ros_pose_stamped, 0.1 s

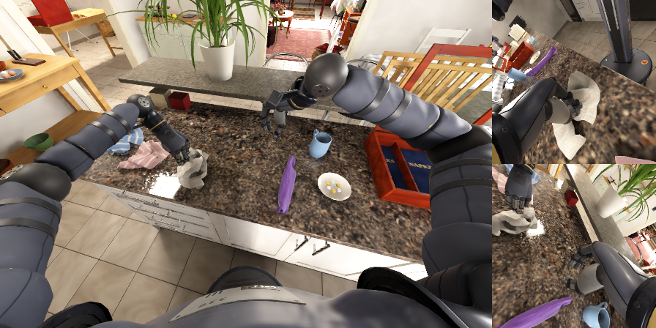R 511 -125 213, -1 0 -100, 90 44 -1, 24, tips 15 27 124, 23 67 125, 6 67 125, -10 40 66, -21 39 59. L 552 205 55, -1 -1 -100, 58 82 -1, 0, tips 14 -41 124, 24 -48 125, 5 -50 125, -10 -41 62, -21 -40 56. Base. Head -6 52. Camera 125 -7 546, 62 -6 -78, -10 -100 0
right_pose: {position: {x: 0.5115, y: -0.1248, z: 0.2125}, orientation: {x: -0.530, y: -0.848, z: 0.001, w: 0.004}}
right_gripper: {position: 0.0244}
right_thumb: {thumb_x: 0.0150, thumb_y: 0.0272, thumb_z: 0.1241}
right_index: {index_x: 0.0235, index_y: 0.0667, index_z: 0.1250}
right_middle: {middle_x: 0.0064, middle_y: 0.0666, middle_z: 0.1251}
right_ring: {ring_x: -0.0096, ring_y: 0.0403, ring_z: 0.0661}
right_little: {little_x: -0.0211, little_y: 0.0387, little_z: 0.0593}
left_pose: {position: {x: 0.5520, y: 0.2052, z: 0.0549}, orientation: {x: -0.303, y: -0.953, z: 0.004, w: 0.004}}
left_gripper: {position: 0.0000}
left_thumb: {thumb_x: 0.0140, thumb_y: -0.0415, thumb_z: 0.1239}
left_index: {index_x: 0.0238, index_y: -0.0478, index_z: 0.1249}
left_middle: {middle_x: 0.0053, middle_y: -0.0500, middle_z: 0.1251}
left_ring: {ring_x: -0.0100, ring_y: -0.0405, ring_z: 0.0617}
left_little: {little_x: -0.0212, little_y: -0.0395, little_z: 0.0559}
base: {forward: 0.0000, left: 0.0000, turn_left: 0.000}
head: {pan: -0.099, tilt: 0.902}

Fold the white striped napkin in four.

right_gripper: {position: 0.0247}
right_thumb: {thumb_x: 0.0151, thumb_y: 0.0274, thumb_z: 0.1240}
right_index: {index_x: 0.0238, index_y: 0.0674, index_z: 0.1247}
right_middle: {middle_x: 0.0062, middle_y: 0.0671, middle_z: 0.1250}
right_ring: {ring_x: -0.0097, ring_y: 0.0404, ring_z: 0.0656}
right_little: {little_x: -0.0209, little_y: 0.0386, little_z: 0.0592}
left_pose: {position: {x: 0.5512, y: 0.2053, z: 0.0548}, orientation: {x: -0.311, y: -0.950, z: 0.004, w: 0.004}}
left_thumb: {thumb_x: 0.0130, thumb_y: -0.0384, thumb_z: 0.1239}
left_index: {index_x: 0.0268, index_y: -0.0588, index_z: 0.1278}
left_middle: {middle_x: 0.0053, middle_y: -0.0549, middle_z: 0.1261}
left_ring: {ring_x: -0.0100, ring_y: -0.0405, ring_z: 0.0627}
left_little: {little_x: -0.0212, little_y: -0.0395, little_z: 0.0569}
